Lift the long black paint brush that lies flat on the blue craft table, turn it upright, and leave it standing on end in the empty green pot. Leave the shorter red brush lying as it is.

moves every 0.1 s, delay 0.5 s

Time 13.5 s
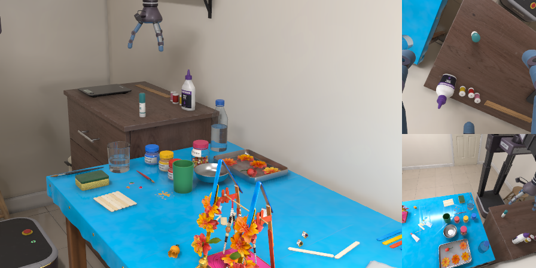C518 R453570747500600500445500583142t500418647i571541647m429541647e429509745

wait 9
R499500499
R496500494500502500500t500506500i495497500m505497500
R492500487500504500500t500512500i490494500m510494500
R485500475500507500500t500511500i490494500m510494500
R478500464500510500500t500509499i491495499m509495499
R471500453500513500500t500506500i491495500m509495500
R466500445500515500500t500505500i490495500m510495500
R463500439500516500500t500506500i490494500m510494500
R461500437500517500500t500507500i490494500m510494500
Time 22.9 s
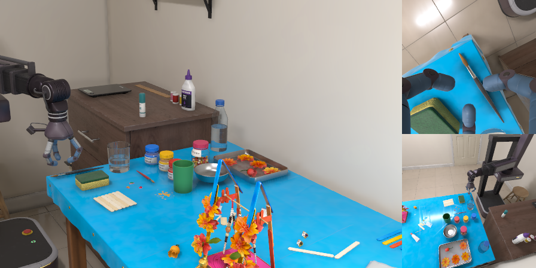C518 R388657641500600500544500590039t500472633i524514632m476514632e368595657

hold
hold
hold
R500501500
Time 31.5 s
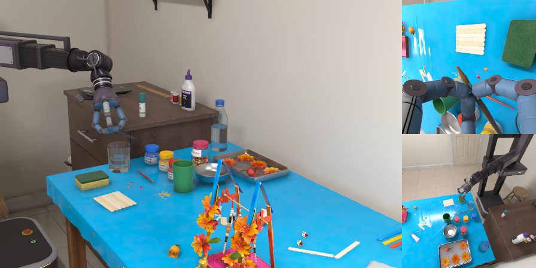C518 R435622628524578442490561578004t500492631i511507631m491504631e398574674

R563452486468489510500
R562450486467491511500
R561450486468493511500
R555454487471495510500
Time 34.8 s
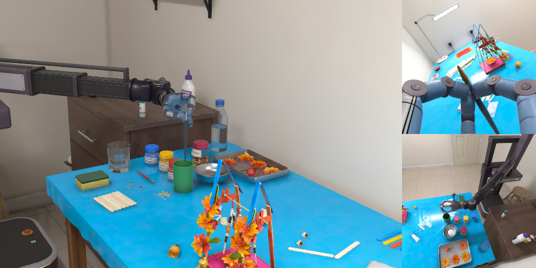C518 R494607614540508409448584485004t500492632i511507632m491504631e446602678

R500527500e500531500
R500519500e500523500
R500511500
hold
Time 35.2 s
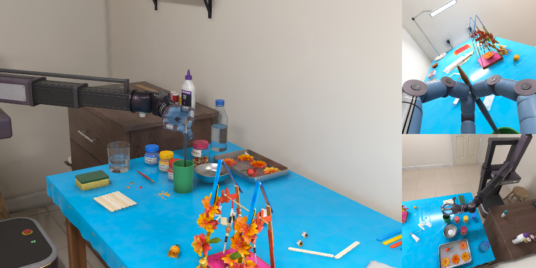C518 R494616614540508409448584485004t500492632i511507632m491504631e446610678

hold
hold
R501503497501500501500
R501505494502500502500
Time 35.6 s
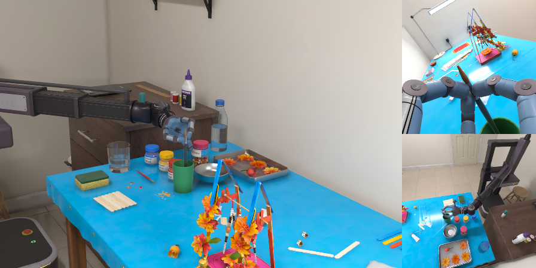C518 R494624614540506409449584483004t500492632i511507632m491504631e446620678

R502508492503500503500
R503509492503500504500
R503508493503500504500
R503507495
R502505497502500502500
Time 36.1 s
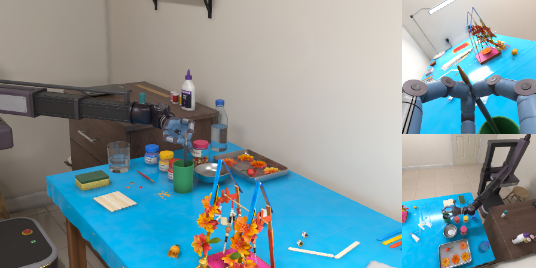C518 R494625613540507409448584484004t500492632i511507632m491504631e446620677

hold
hold
hold
hold
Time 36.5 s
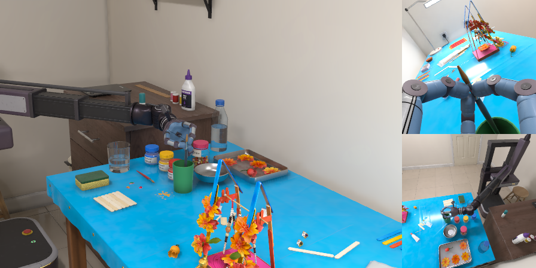C518 R495627611540511409445582486004t500492632i511507632m491504631e447620675

Rt500501499i498499499m502500499
Rt500501500i499500500m500501500
Rt500499500i501500500m499501500
Rt500498500i502501500m498501500
Rt500497500i502501500m498501500
Rt500497500i503502500m497502500
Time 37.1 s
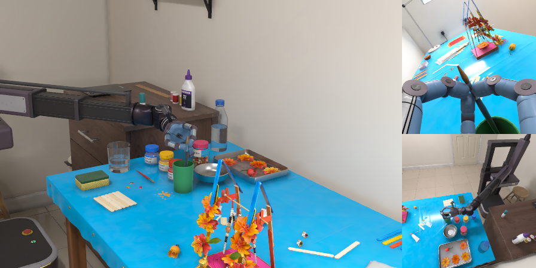C518 R495628611539513409444582487004t500491632i511507632m491503631e447620674

Rt500494500m496503501
Ri501500500m497503501
hold
hold
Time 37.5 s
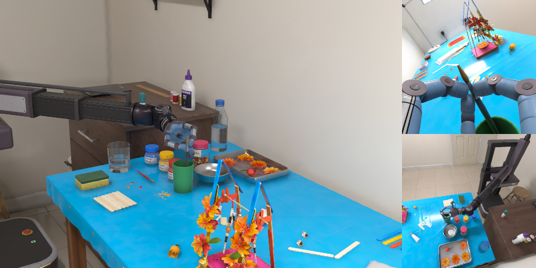C518 R495628611539513409444582487007t500490632i512507632m490504631e447620674

R499498502499500500500t500494501i504502501m495503501
R498495505497500499500m495503501
R495490511495500498500i504503500
R492485519493500497500t500494500i506503500m494504500
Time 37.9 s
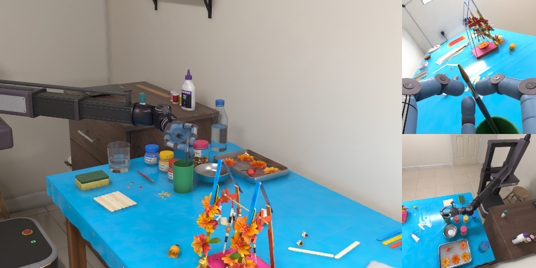C518 R495628611539513409444582487016t500484632i514508632m486507632e447620674

R489482527492500496500t500497500i504502500m497502500
R485480535491500496500t500493500i507504500m493504500
R484482539492500496500t500498500i502502500m498502500
R484485538493500497500t500493500i506504500m494504500
R487490532t500498500i502501500m498501500
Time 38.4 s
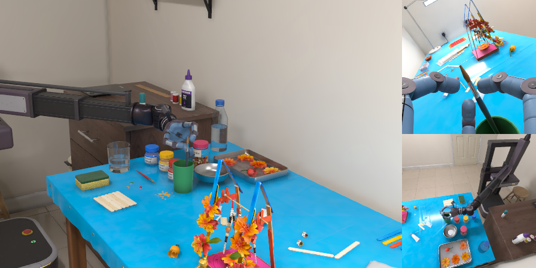C518 R495627612539511409444582486026t500479633i518510633m482510633e447620676

R490495524t500494503i507503504m493504504
R493498515t500492507i507504507m493504507
Rt500493506
Ri503502503
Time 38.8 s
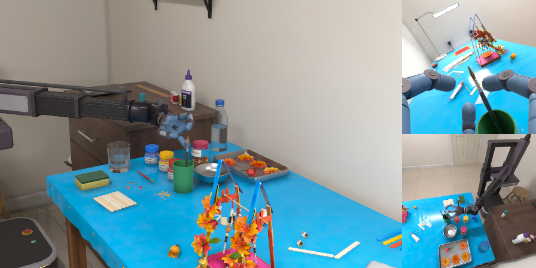C518 R491621621540501408448582478039t500473633i524514633m476514633e442620684

Rt500498502
Rt500499501
Rt500500499
Rt500500499
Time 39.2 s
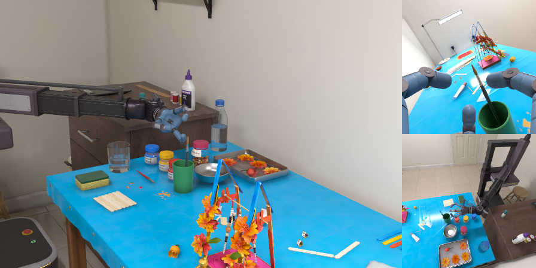C518 R487619630540497408449582475056t500464638i531518638m469518638e438620693

hold
hold
hold
hold
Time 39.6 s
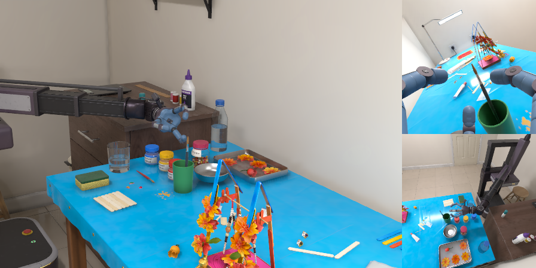C518 R487619631540497408449582475060t500462640i533519640m467519640e438620693

hold
hold
hold
hold
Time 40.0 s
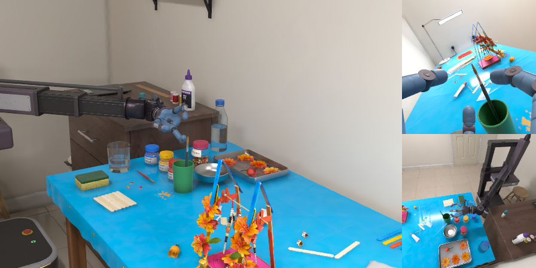C518 R487619631540497408449582475060t500462639i533519640m467519640e438620693

hold
hold
hold
hold
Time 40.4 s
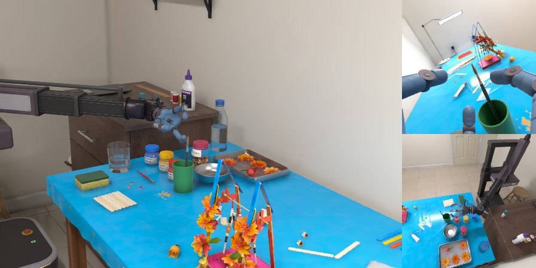C518 R487619631540497408449582475060t500462640i533519640m467519640e438620693

hold
hold
hold
hold
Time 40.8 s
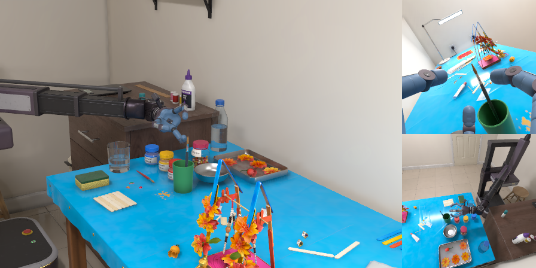C518 R487619631540497408449582475060t500462640i533519640m467519640e438620693

done
